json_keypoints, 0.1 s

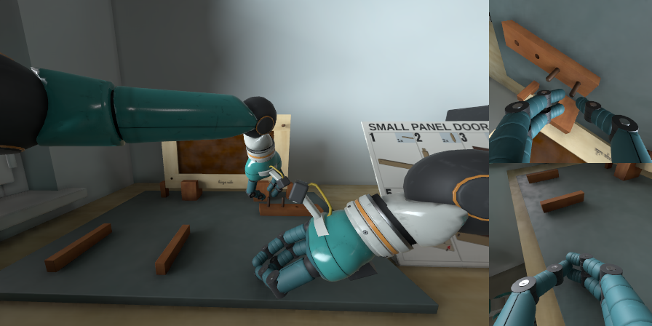R 416 -16 35, 30 70 -65, 92 -38 2, 0, tips 0 -6 144, 12 2 146, -12 2 143. L 636 -37 73, 56 -15 -82, -34 86 -39, 14, tips 0 16 145, 12 -15 146, -12 -16 147. Base. Head 3 10. Camera 200 4 237, 98 5 -18, 5 -100 0
{"right": {"points": [380.4, -99.4, 113.2, 407.2, -11.8, 35.1, 425.6, -19.5, 35.4], "thumb": [0.0, -6.1, 144.1], "index": [11.5, 2.3, 145.9], "middle": [-11.5, 1.5, 142.9]}, "left": {"points": [569.2, -19.5, 171.2, 630.3, -22.7, 66.5, 642.0, -52.1, 79.9], "thumb": [0.0, 15.9, 145.3], "index": [11.5, -15.4, 146.3], "middle": [-11.5, -15.9, 146.5]}, "base": [0.0, 0.0, 0.000], "head": [0.049, 0.180]}

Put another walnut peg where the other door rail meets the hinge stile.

{"right": {"points": [379.3, -98.8, 99.2, 404.3, -12.6, 19.0, 422.8, -20.2, 19.0], "thumb": [0.0, -6.0, 144.3], "index": [11.5, 2.1, 145.9], "middle": [-11.5, 4.4, 145.9]}, "left": {"points": [570.2, -19.3, 161.2, 631.1, -22.3, 56.3, 643.2, -52.5, 70.1], "thumb": [0.0, 17.1, 145.7], "index": [11.5, -15.2, 146.7], "middle": [-11.5, -15.7, 147.0]}, "base": [0.1, 0.1, 0.000], "head": [0.047, 0.180]}
